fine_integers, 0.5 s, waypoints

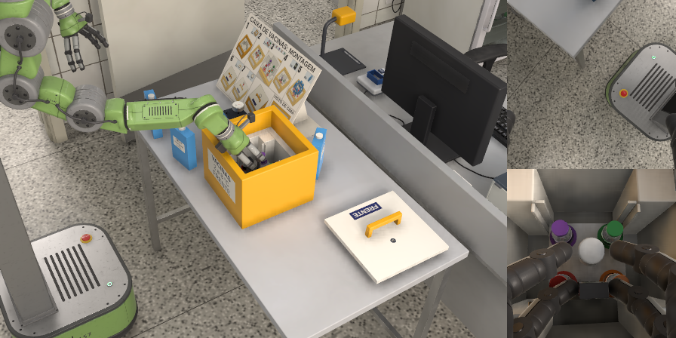R 582 -407 139, 55 -9 -83, -3 -100 9, 28, tips 18 -22 147, 18 22 146, -18 21 149, -18 -19 149. L 318 213 228, 24 -32 -92, -78 -62 1, 126, tips 18 74 147, 18 -74 147, -18 -74 147, -18 74 147. Base. Camera -122 -1559 1355, 38 62 -68, 86 -51 1
58159,-40654,13890,29189,-53,8806,2800,1841,-2202,14657,1842,2198,14636,-1842,2146,14882,-1842,-1947,14897,31761,21301,22792,26208,-12598,5347,12610,1842,7401,14657,1842,-7408,14653,-1842,-7408,14653,-1842,7409,14653,0,0,0

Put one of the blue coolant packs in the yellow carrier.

58110,-40574,16583,29165,-46,8827,2811,1841,-2195,14661,1842,2164,14640,-1842,2302,14707,-1842,-2318,14665,31742,21349,22794,26194,-12589,5365,12610,1842,7401,14657,1842,-7410,14652,-1842,-7410,14652,-1842,7409,14653,-8,8,2
